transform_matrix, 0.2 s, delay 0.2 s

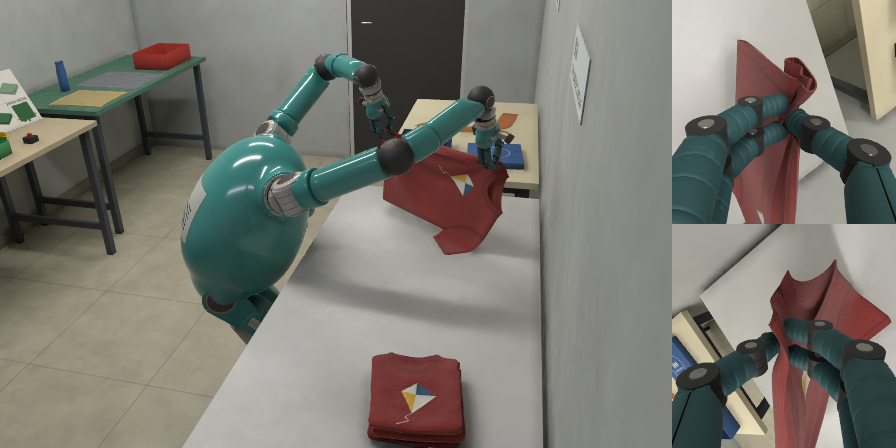R 681 -248 295, 35 22 -91, -76 -50 -41, 0, tips 0 -10 146, 12 7 146, -12 7 147. L 462 103 294, 35 21 -91, 79 47 41, 0, tips 0 9 145, 12 -5 147, -12 -4 146. Base. Camera -124 -1812 997, 18 87 -46, 97 -22 -4
right matrix: 0.546 -0.763 0.345 0.681 -0.838 -0.500 0.219 -0.248 0.005 -0.409 -0.913 0.295; gripper: 0.000; thumb: 0.000 -0.010 0.146; index: 0.012 0.007 0.146; middle: -0.012 0.007 0.147
left matrix: -0.511 0.785 0.351 0.462 0.860 0.467 0.207 0.103 -0.001 0.407 -0.913 0.294; gripper: 0.000; thumb: 0.000 0.009 0.145; index: 0.012 -0.005 0.147; middle: -0.012 -0.004 0.146
base: 0.000 0.000 0.000

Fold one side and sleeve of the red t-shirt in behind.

right matrix: 0.436 -0.792 0.427 0.681 -0.900 -0.387 0.201 -0.244 0.006 -0.472 -0.882 0.329; thumb: 0.000 0.016 0.130; index: 0.012 -0.014 0.136; middle: -0.012 -0.014 0.136
left matrix: -0.399 0.809 0.432 0.508 0.917 0.352 0.188 0.132 0.000 0.471 -0.882 0.328; thumb: 0.000 -0.016 0.130; index: 0.012 0.015 0.135; middle: -0.012 0.015 0.136
